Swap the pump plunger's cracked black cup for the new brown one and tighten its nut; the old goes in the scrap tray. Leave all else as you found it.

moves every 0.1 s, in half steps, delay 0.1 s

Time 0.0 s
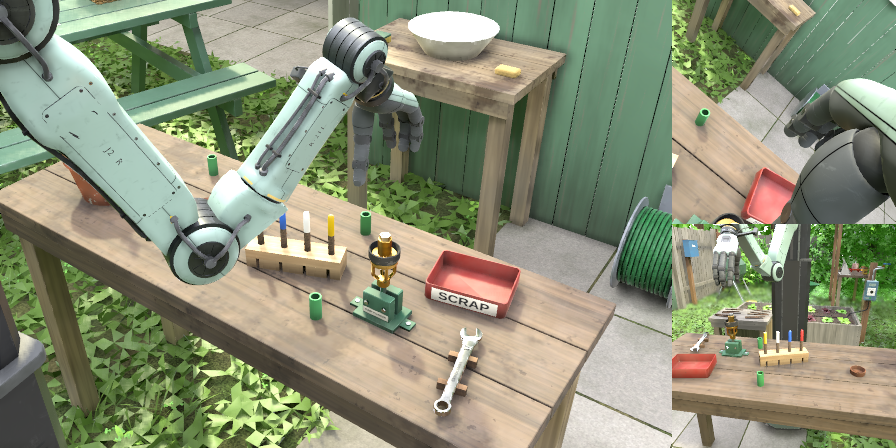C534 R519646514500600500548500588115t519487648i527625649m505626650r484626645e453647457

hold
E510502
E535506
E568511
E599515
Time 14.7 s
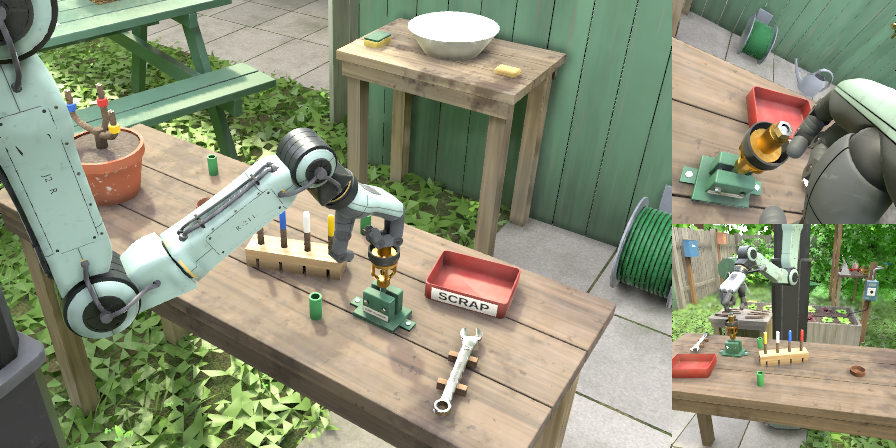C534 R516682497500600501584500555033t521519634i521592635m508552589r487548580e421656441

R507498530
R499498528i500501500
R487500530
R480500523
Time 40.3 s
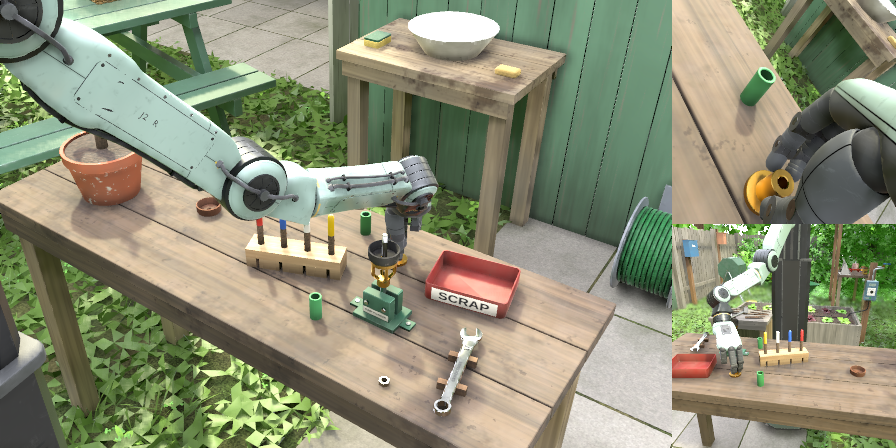C534 R533718551500600500507500600028t519531648i531577650m508579649r486551569e469632474

Rt500499501r500499506
Rt500502500r500500504
Ri500500501r500501503
Rr500500502
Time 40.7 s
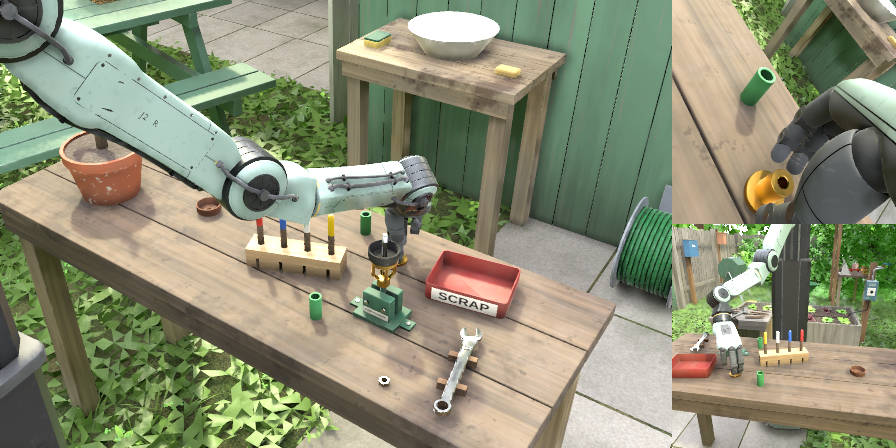C534 R533718551500600500507500600041t519526649i530586649m508585650r486548578e469632474

hold
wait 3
R500478500t500496500i500503499m500504500
R499456498t500492500i500507499m500507500
R496438495t500490500i500510500m500510500
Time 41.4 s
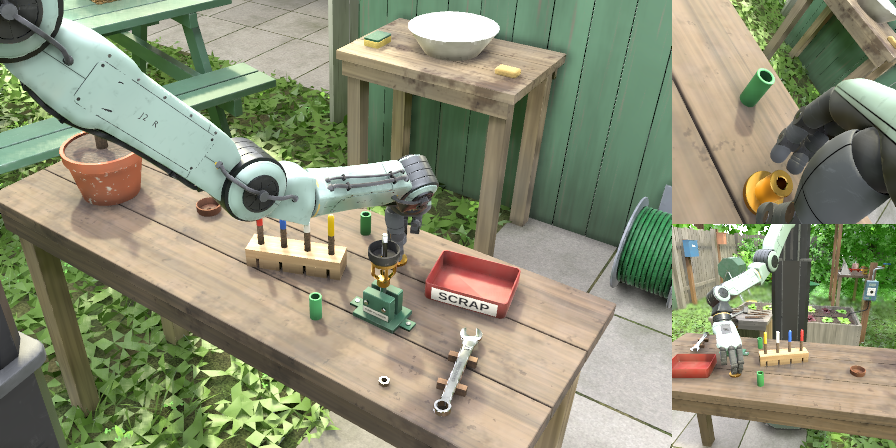C534 R533716551500600500507500600041t520526648i530586650m508586650r486548580e468633474

R493426490t500489500i500511500m500511500
R490420480t500490500i500509500m500509500
R485422466m500506500
R479426456
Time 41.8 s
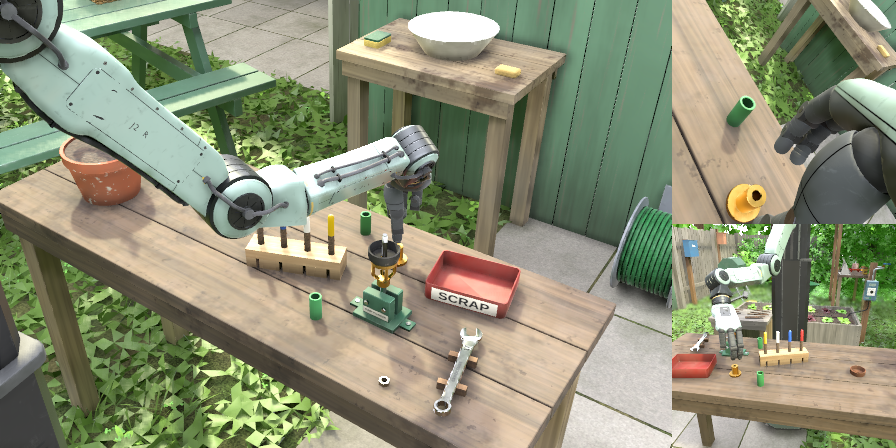C534 R532700549501600500507500600066t519514648i530599650m508599650r486548580e463638470

R474426445
R470426437
R469426436
R471430434
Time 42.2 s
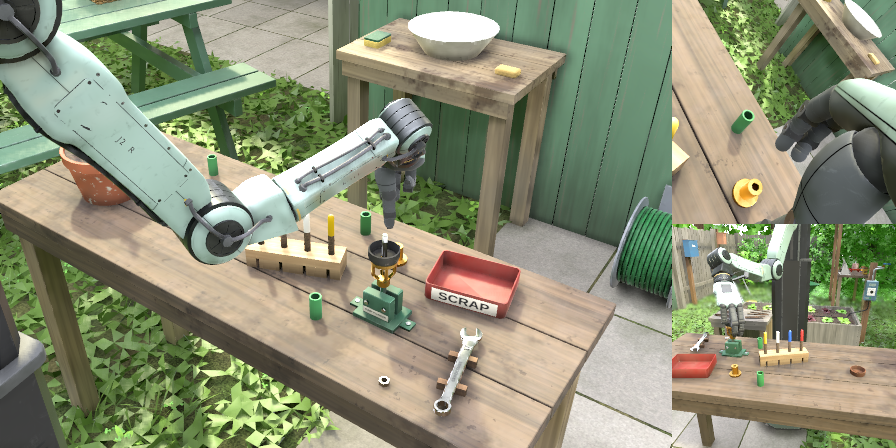C534 R526684537501600500507499600072t519510648i530601650m508602650r486548580e456644463

R476442428
R486464421
R499492418
R508516424
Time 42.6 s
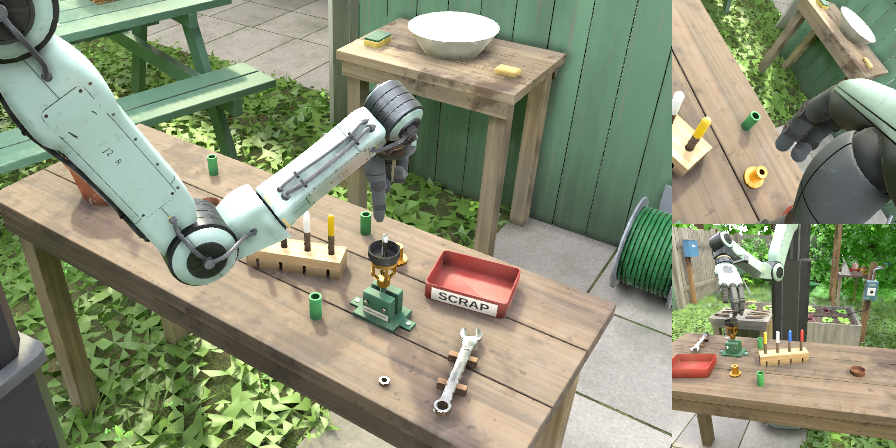C534 R521671521501600501507499600072t519510648i530601650m508602650r486548580e452648456

R511524444
R509520468
R504510489
R502502499
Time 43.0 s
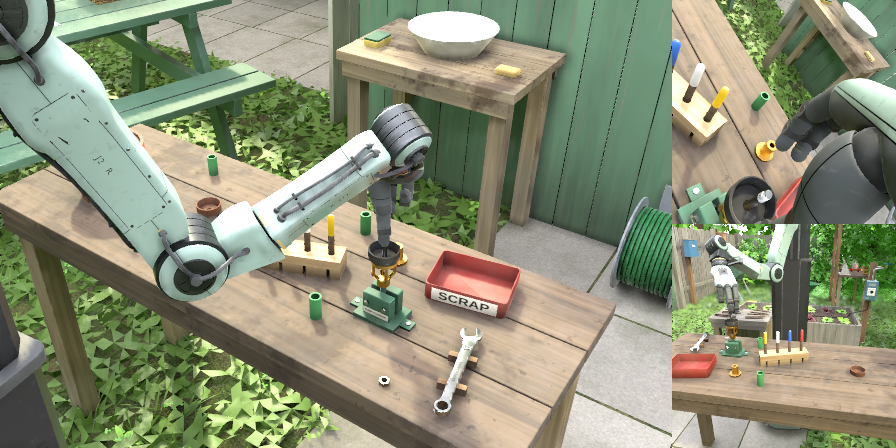C534 R523675509500600500507500600072t519510648i530601650m508602650r486548580e450649450

hold
hold
R502518499
R502538499
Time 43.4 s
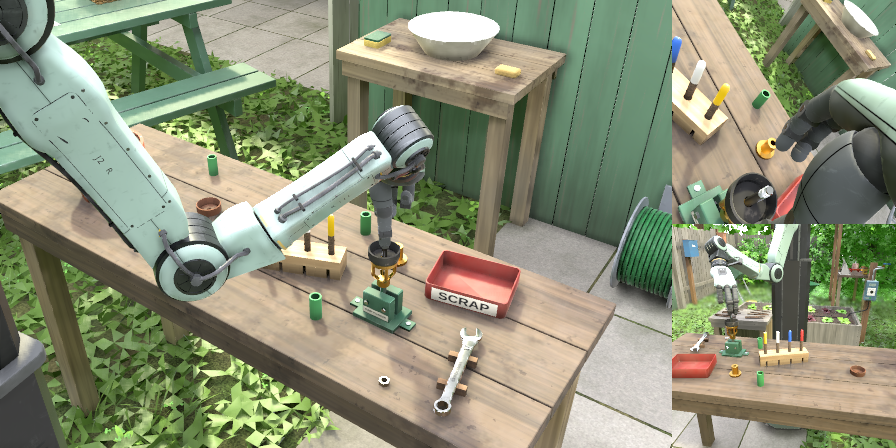C534 R523675508500600500507500600072t519510648i530601650m508602650r486548580e450649450

R499548498
R500548500500502500500t500504500i500498500m500498500
R500542500t500507500i500494500m500495500
R500532500
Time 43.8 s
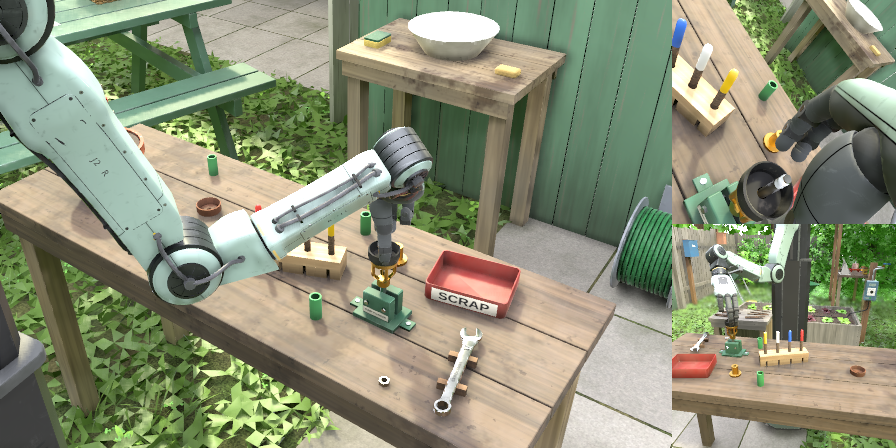C534 R523685508500600500507500600071t519511648i530601650m508602650r486548580e448650449

R500516500t500505500i500495500m500495500
Rt500504500i500495500m500495500
Ri500495500m500495500
Rt500503500i500496500m500495500
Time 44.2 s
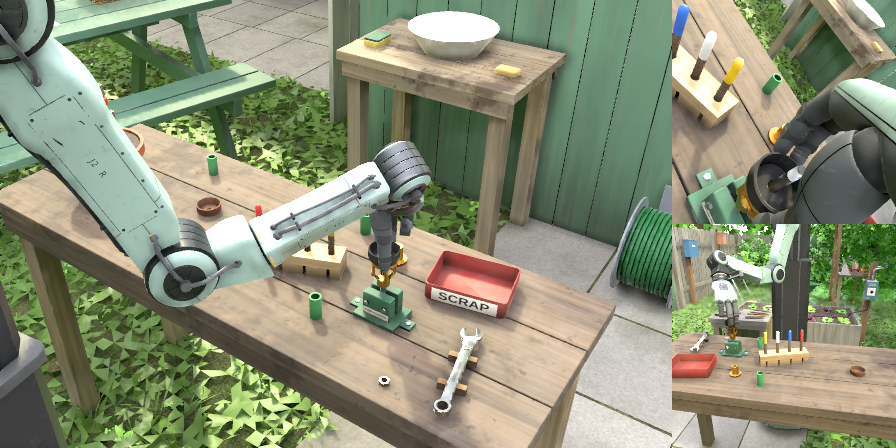C534 R523689508500600500508500600057t520518648i530594650m508595650r486548580e447650449

Rt500504500i500496500m500495500
Rt500499500i500501500m500495500
Rt500501500i501500500m500499500
Rt500506500i500498500r500500498
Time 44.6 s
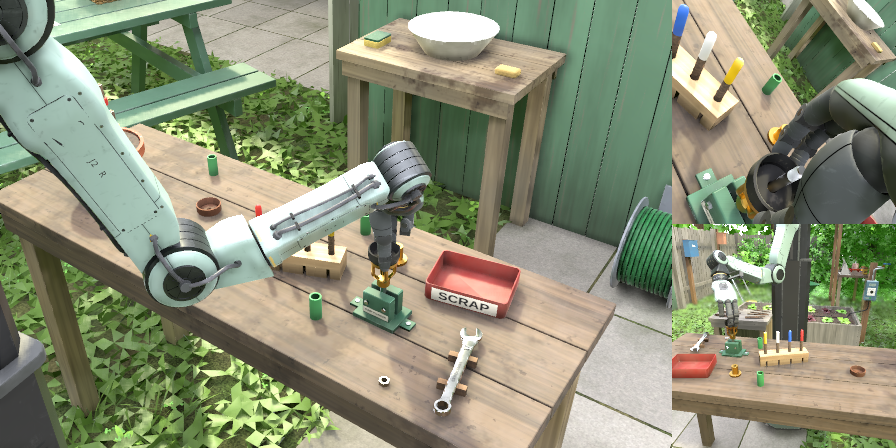C534 R523689508500600500508500600053t519518649i530591650m508590650r486548580e447650449

Rt500509499i500496500m500499499r500500496
Rm500497499
Rt501508499i500495500m500495499r500500496
Rr500500497
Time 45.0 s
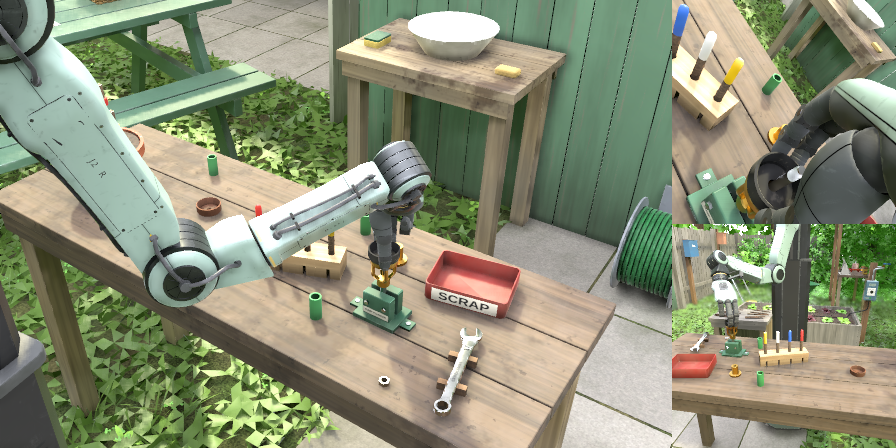C534 R523689508500600500508500600050t519521648i531590650m508590650r486548575e447650449

Rr500500497
Ri499496499r500501497
R500498500
R500482500r500501497
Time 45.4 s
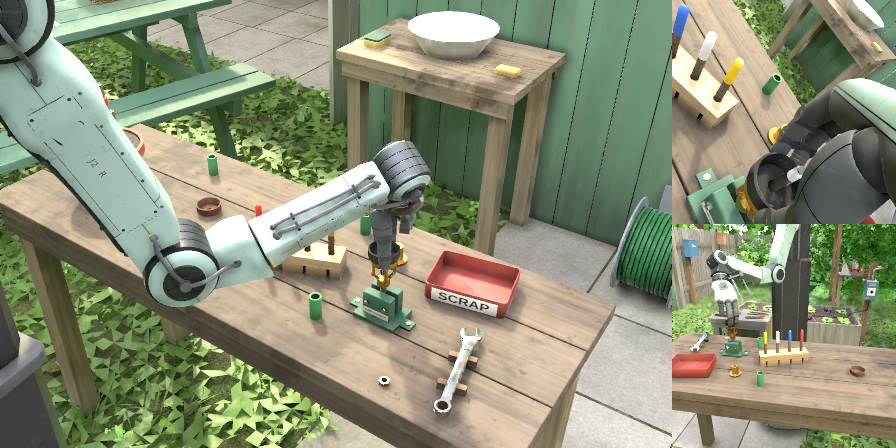C534 R523689508500600500508500600049t520521649i531590650m508589650r486549572e447650449

R500462500
R500448500r500501497
R500444500
R500442500
